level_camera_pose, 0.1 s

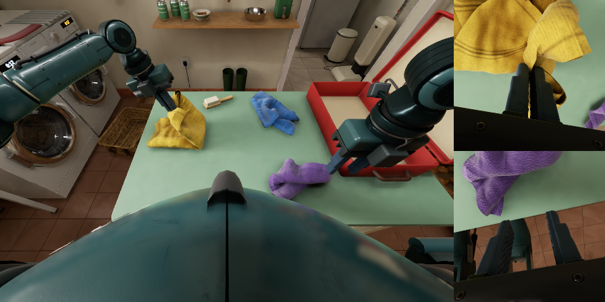R 245 313 181, -1 100 0, 100 1 -1, 37. L -177 358 426, 32 95 -1, 95 -32 -1, 4. Base. Head 0 54. Camera 494, 0 81 58, 100 0 0
R561578295499600500600501499037 L456590357532595499595468499004 B500500500 E500500

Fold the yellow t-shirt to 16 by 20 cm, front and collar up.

L451593357536593499593464499000 E501500
